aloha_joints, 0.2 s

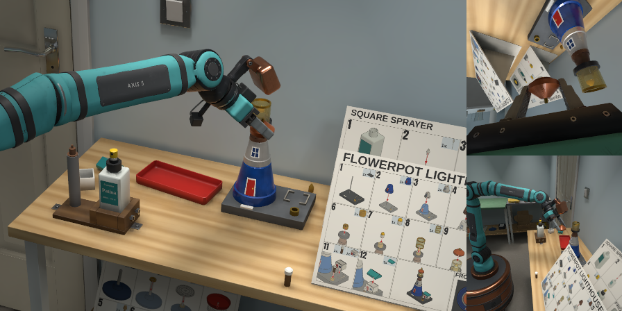R joints 9 1 96 -22 43 32, 793 -178 278, 61 -36 -71, 50 86 -1, 54. Camera -545 -969 1069, 73 47 -49, 56 -82 5
[0.163, 0.012, 1.669, -0.387, 0.745, 0.550, 0.49]

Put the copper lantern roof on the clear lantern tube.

[0.134, 0.078, 1.528, -0.222, 0.781, 0.324, 0.41]
